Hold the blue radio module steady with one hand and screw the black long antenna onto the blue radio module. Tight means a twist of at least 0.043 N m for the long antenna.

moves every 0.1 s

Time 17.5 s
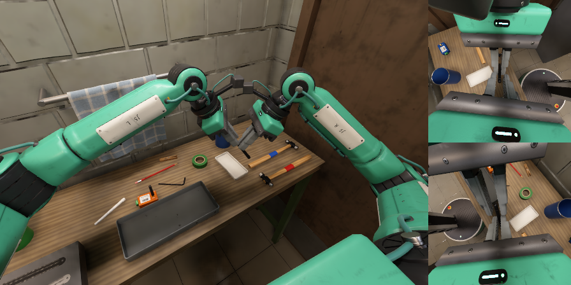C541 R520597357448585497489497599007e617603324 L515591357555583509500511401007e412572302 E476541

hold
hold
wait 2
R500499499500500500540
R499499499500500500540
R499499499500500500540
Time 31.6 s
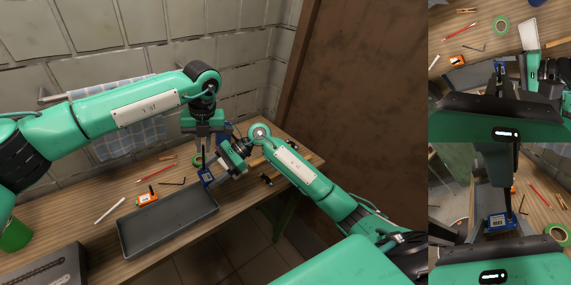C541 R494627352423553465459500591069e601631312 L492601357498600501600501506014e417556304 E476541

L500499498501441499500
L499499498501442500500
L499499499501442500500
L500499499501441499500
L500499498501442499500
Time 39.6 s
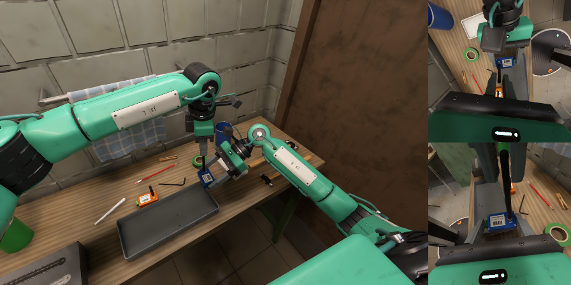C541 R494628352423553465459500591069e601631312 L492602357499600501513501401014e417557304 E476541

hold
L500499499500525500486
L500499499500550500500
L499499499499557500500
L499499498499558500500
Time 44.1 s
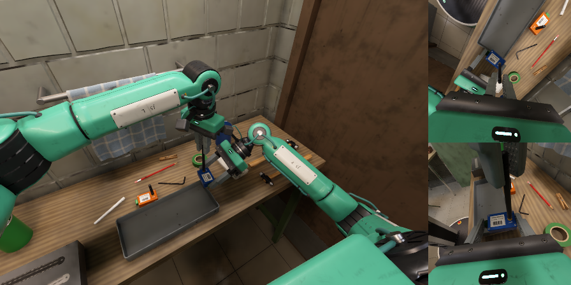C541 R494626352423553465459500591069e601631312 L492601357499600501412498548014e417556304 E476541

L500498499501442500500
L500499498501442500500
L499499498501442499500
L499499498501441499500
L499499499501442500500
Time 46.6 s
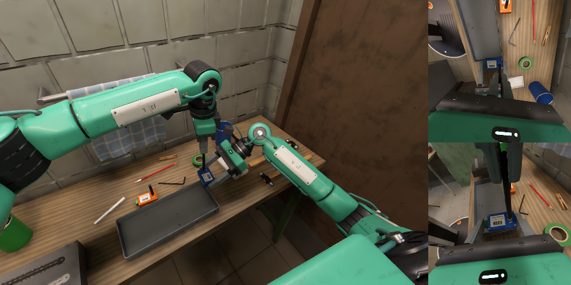C541 R494626352423553465459500591069e601631312 L492601357498600501490499600006e417555304 E476541

L500499498499559499500
L500499498499558499500
L500499498499558500500
L500499498499558500500
L500499498499559500500
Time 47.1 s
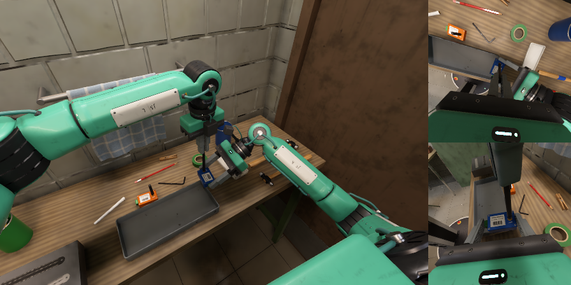C541 R494626352423553465459499591069e601631312 L492601357498600501586501552006e417555304 E476541

L500499498499558500500
L499499499499558500500
L499499499499559500500
L500499498499554500500
L500499498500533500500
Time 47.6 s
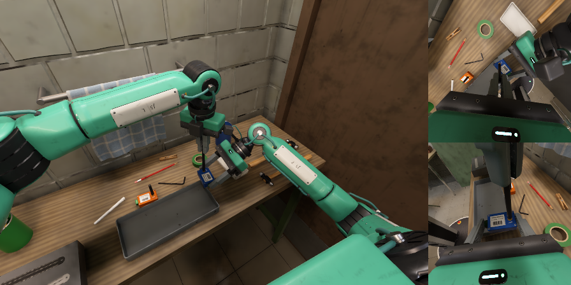C541 R494626352423553465459500591069e601631312 L492601357499600501588502453006e417555304 E476541

L500499498500512500500
hold
hold
L499499498500475500514
L499499498501450499508e501503501
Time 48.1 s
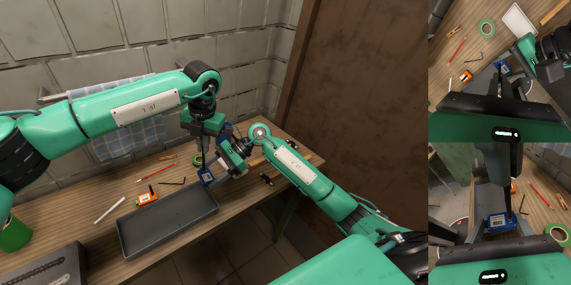C541 R494626352423553465459500591069e601631312 L492601357498600501596502473015e417555304 E476541

L500499499501442499500
L499499499501441500500
L499500498501442500500
L500499498501442499500
L500499499501442499500
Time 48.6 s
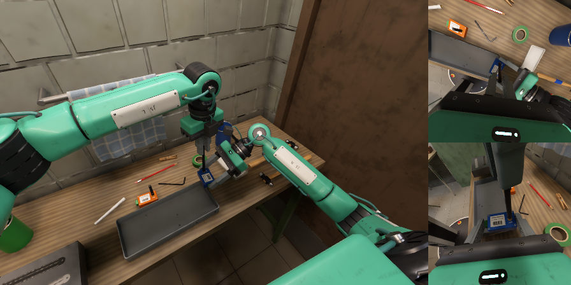C541 R494627352423553465459500591069e601631312 L492602357499600501566500575014e417555304 E476541

L499499499501442500500e501504500
L499499498501442500500
L500499498501441499500
L500499499501441499500
L499499499501442500500
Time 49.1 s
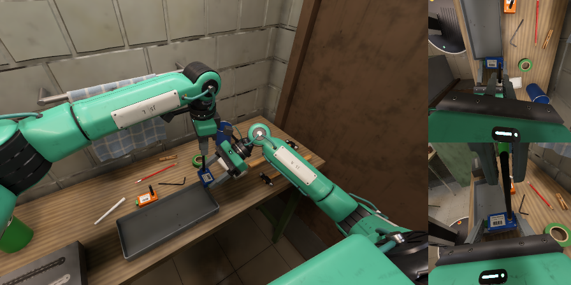C541 R494627352423553465459500591069e601631312 L492602357499600501472499596014e417556304 E476541

L499499498501442500500
L500499498501442500500
L500499499501442500500
L500499499501441500500
L499499498501442499500
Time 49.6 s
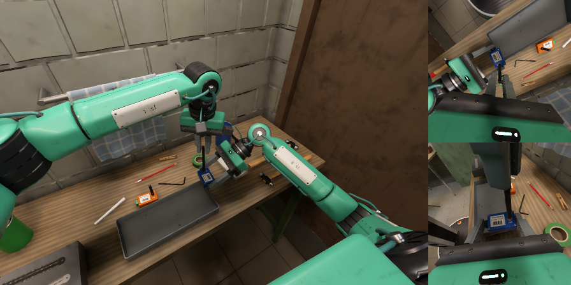C541 R494627352423553465459500591069e601631312 L492602357499600501400499505014e417556304 E476541

L499499498501442499500e501504501
L499499499501442500500
L500499499501442500500
L500498499501442500500
L500499498501445500500
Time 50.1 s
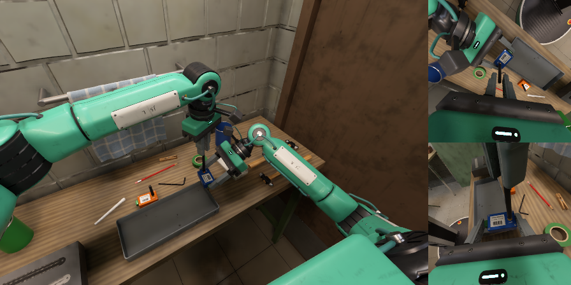C541 R494627352423553465459500591069e601631312 L492602357499600501451500413014e417556304 E476541

L499499498500466500500
L499499498500489500500
hold
hold
L500499499500525500486
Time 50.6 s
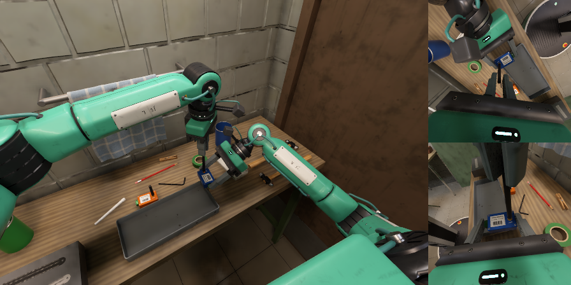C541 R494627352423553465459500591069e601631312 L492602357499600501464500407014e417556304 E476541

L500499499499550500500
L499499499499558500500
L499499498500558500500
L499499498500558500500
L500499499499559500500
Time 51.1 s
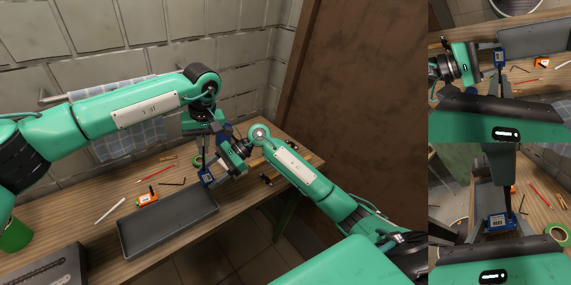C541 R494627352423553465459500591069e601631312 L492602357499600501402499479006e417556304 E476541

L500499499499558500500
L500499499500558500500
L500499498500558500500e500505500
L499499498500559500500
L500499499499559500500
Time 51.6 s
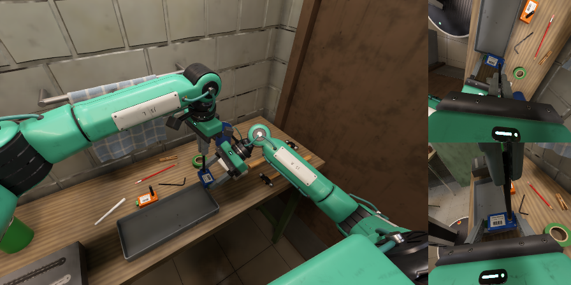C541 R494628352423553465459499591069e601631312 L492602357498600501448498586006e417557304 E476541

L500499499499558500500
L500499499499558500500
L500499498499559500500
L500499498499559499500
L500499498499558499500
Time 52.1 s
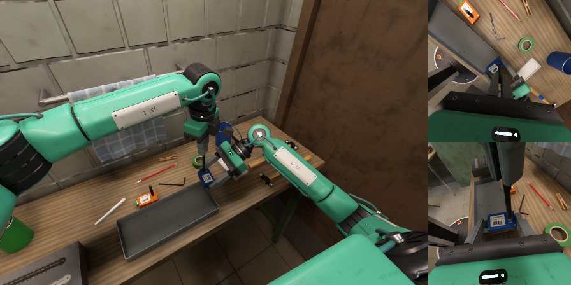C541 R494628352423553465459500591069e601631312 L492602357498600501544500590006e417556304 E476541

L500499498499559500500
L500499498499559500500
L500499498499558500500
L500499498499558500500
L500499498499558500500
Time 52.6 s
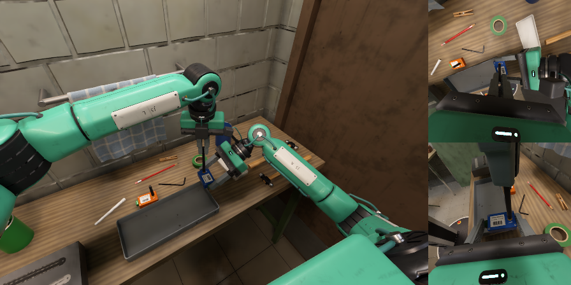C541 R494628352423553465459499591069e601631312 L492602357498600501599502487006e417556304 E476541

L500499498499554500500e501505500
L499499498499533500500
L499499499500511500500
L500498499500502500500
L500499498
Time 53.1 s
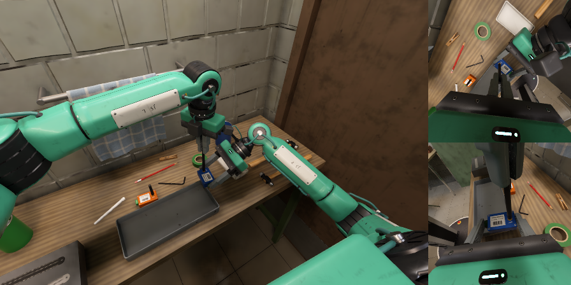C541 R494626352423553465459500591069e601631312 L492601358498600501586502449006e417556304 E476541

L500499498500496500514
L499499498500475499508
L499499498501453499500
L499499499501443500500
L500499499501442500500
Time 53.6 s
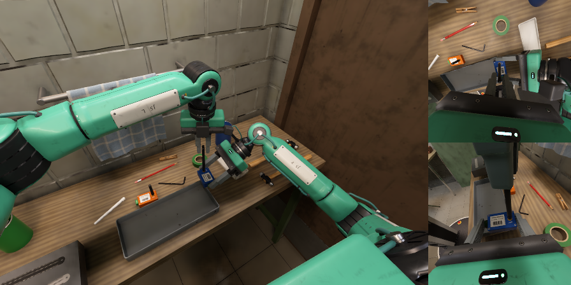C541 R494627352423553465459500591069e601631312 L492601357499600501598501517014e417555304 E476541

L500499499501441500500
L499499498501442499500
L499499498501442499500
L499499499501442500500
L500499499501441500500e501504500
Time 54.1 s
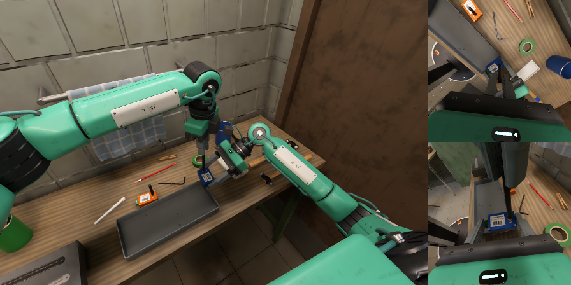C541 R494626352423553465459500591069e601631312 L492601357498600501538500592014e417555304 E476541

L500498498501441499500
L499499498501442499500
L499499499501442500500
L500499499501441500500
L500499498501441500500
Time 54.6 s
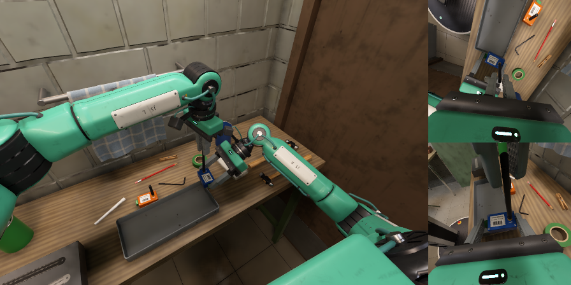C541 R494627352423553465459500591069e601631312 L492602357499600501425498566014e417556304 E476541

L499499498501442500500
L499499499501442500500
L500499499501442499500
L500499498501442499500
L499499498501442500500e502504501
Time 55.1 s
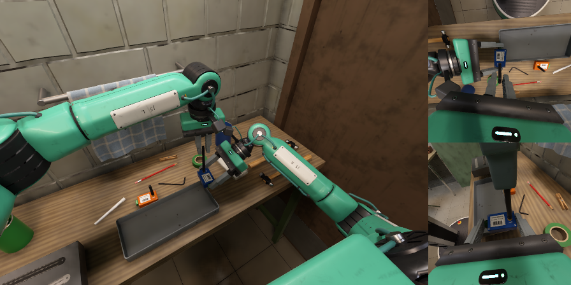C541 R494627352423553465459500591069e601631312 L492602357499600501408499461014e416556304 E476541

L499499499501443500500
L500499499501442500500
L500499499501445500500
L500499498500466500500
L499499498500489500500
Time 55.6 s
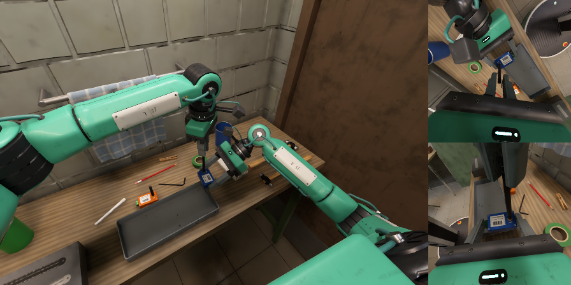C541 R494628352423553465459500591069e601631312 L492603357499600501469500405014e417557304 E476541

hold
hold
L500499499500525500486
L500499499500550500500
L499499498499558500500
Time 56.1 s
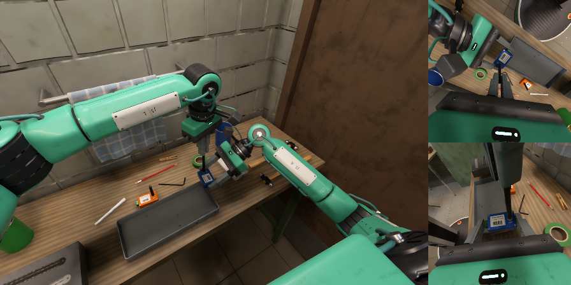C541 R494628352423553465459500591069e601631312 L492603357499600501428500430006e417557304 E476541

L499499498499559500500
L499499499499558500500
L500499499500558500500
L500499498500559500500
L500499498499559500500
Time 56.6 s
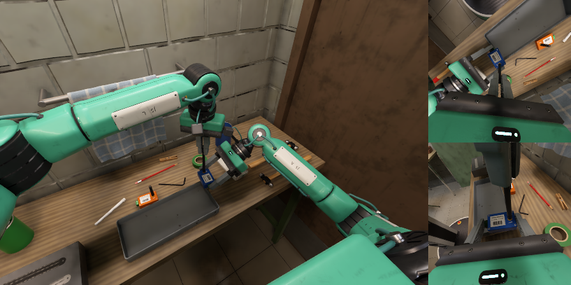C541 R494628352423553465459500591069e601631312 L492603357498600501406498535006e417556304 E476541

L500499499499558500500
L500499499499558500500e501505500
L500499498500558500500
L500499498500558500500
L500499499499559500500
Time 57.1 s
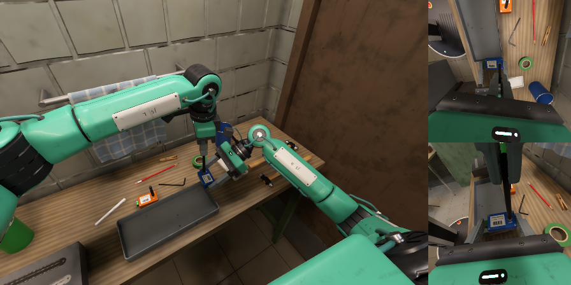C541 R494628352423553465459499591069e601631312 L492603357498600501490499600006e417557304 E476541

L500499499499559500500
L500499499499558500500
L500499498499558500500
L499499498499558500500
L499499498499558500500
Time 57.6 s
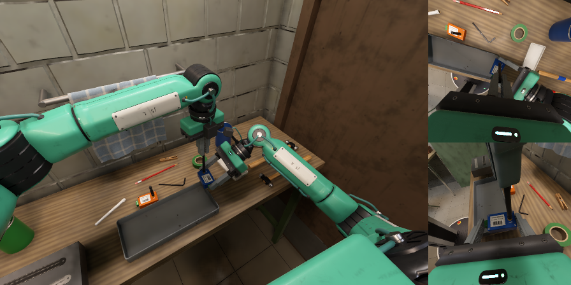C541 R494628352423553465459500591069e601631312 L492603357498600501585501552007e417557304 E476541

L499499499499559500500
L500499499499559500500e503504501
L500499498499559500500
L500499498500554500500
L500498499500534500500
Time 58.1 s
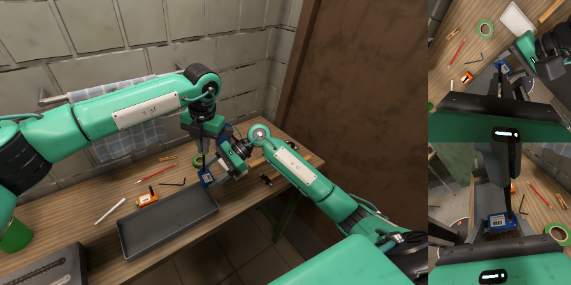C541 R494628352423553465459500591069e601631312 L492602357498600501591502458007e417557304 E476541

L500499499500512500500
hold
hold
L499499498500500499538
hold
hold
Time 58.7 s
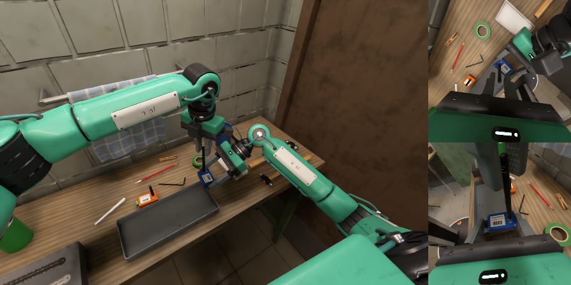C541 R494628352423553465459500591069e601631312 L492602357499600501586501449031e417557304 E476541

hold
L500499499
hold
L499497499
L499487498
L499476497501499500500
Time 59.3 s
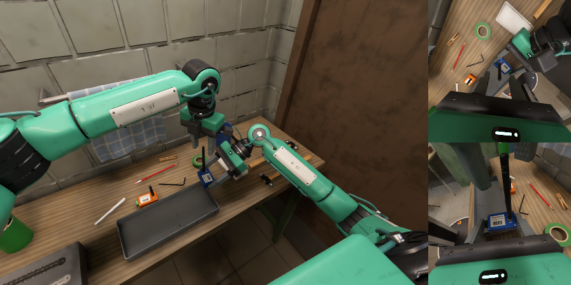C541 R494628352423553465459500591069e601631312 L492599357499600501586501449044e417555304 E476541

L497470493502496498500
R501499500500501500500 L493469488503493496500
R508499507500505498500 L490478483504491493500
R518499515501510497500 L489488480505489492500
R529498525501515496500 L489492480504488491500
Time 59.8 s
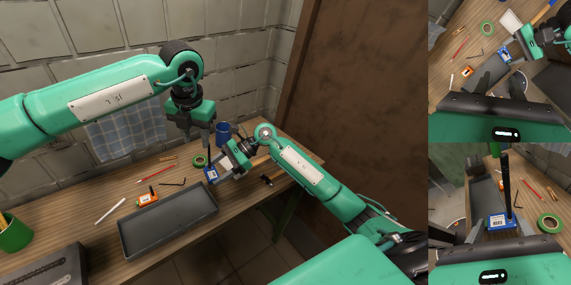C541 R500628357421556474469500595069e605629311 L488587350509599509593495463044e406551300 E476541

R538498532500520495500e526488490 L490492480504488491500
R542498536501522495500e527488487 L490493479504488490500
R542498536501523496500e525488487 L489493479503488490500
R542498536501523496500e522488487 L489493482502490491500
R541498536501523497500 L492495486501492493500
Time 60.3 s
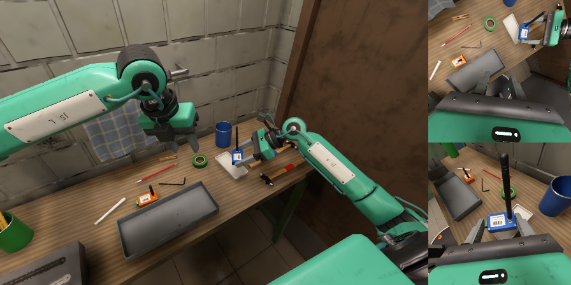C541 R523626377422562508511500599069e620622304 L483584340524595519596480483044e389555292 E476541

R540498539501523499500 L495496489501494495500
R539499542501524500500 L497497492501496497500
R534500544502524501500 L498498496
R528500548502524501500e494505503 L499499498500500499500
R520502552502523502500e484510511
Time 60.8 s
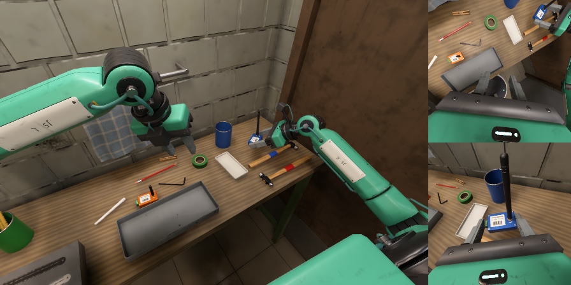C541 R542626403433560543553499585069e623620300 L481583338527594521596475488044e385557290 E476541

R512503555503521503500
R506505555504520503500
R502508553503518503500 L499499498
R496513551503514503500
R490518546502509502500
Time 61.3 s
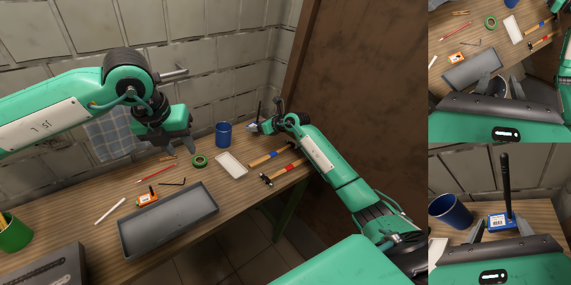C541 R545632432446554565577500564069e609625311 L481583337527594521596475487044e385557290 E476541

R487520535501505501500
R488519523
R491517513501500500500 L500499498
R494514505
R497509501e490505502
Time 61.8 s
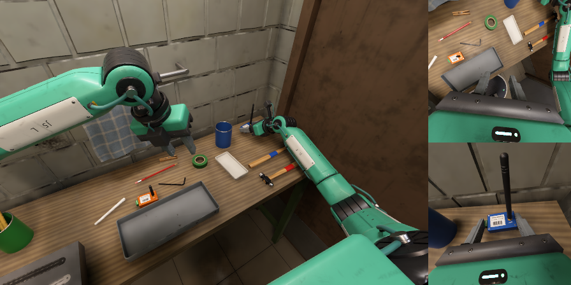C541 R541642442447553566578500562069e599628318 L481583337527594521596475487044e385557289 E476541

R497505500
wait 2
R500499499
hold
R500499499500500500528
hold
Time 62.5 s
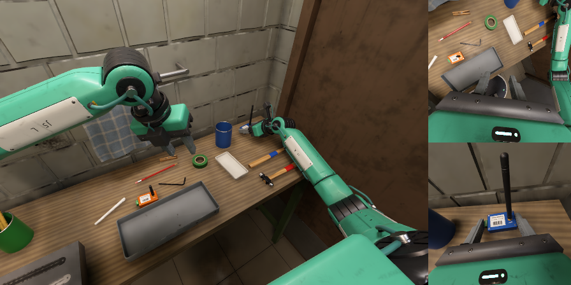C541 R540644443447553566578500562071e597629318 L481583337527594521596475487044e385557290 E476541

hold
hold
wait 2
R500498498
R503493493
R508486488
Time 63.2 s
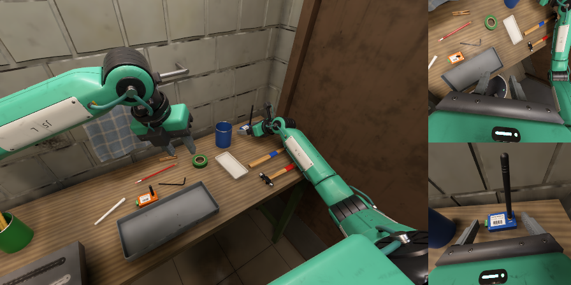C541 R541643441447553566578500562097e598629317 L481583337527594521596475487044e385557289 E476541

R513478483
R516471479
R516468478
R515468480
R512472483
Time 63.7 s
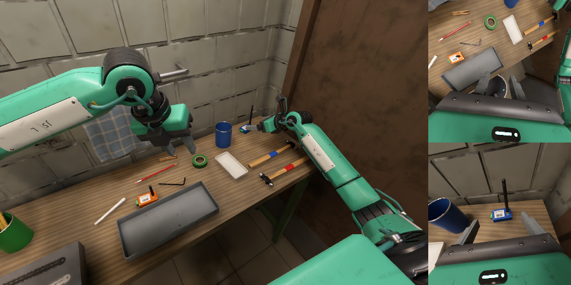C541 R549628431447553567578500562097e611624311 L481583337527594521596475487044e385557290 E476541

R510476486e511494496
R507482490
R504487493
R502493496
hold
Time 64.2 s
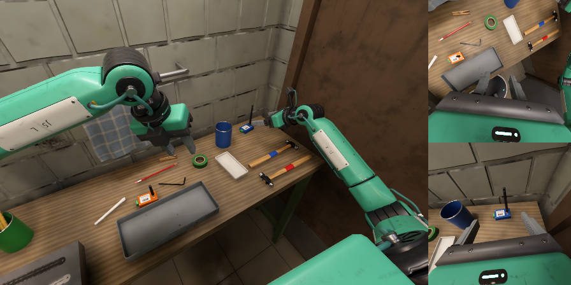C541 R553620427447553566578500562097e615622309 L481583337527594521596475487044e385557290 E476541

hold
R499498499
hold
hold
hold
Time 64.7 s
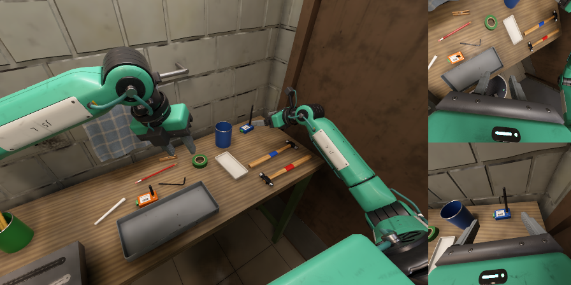C541 R553620427447553566578500562097e615622309 L481583337527594521596475487044e385557290 E476541

hold
hold
hold
hold
hold
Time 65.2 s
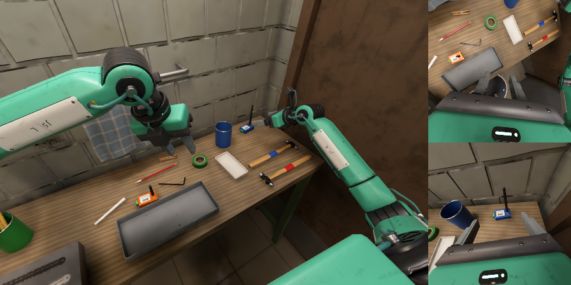C541 R553620427447553566578500562097e615622309 L481583337527594521596475487044e385557290 E476541

done
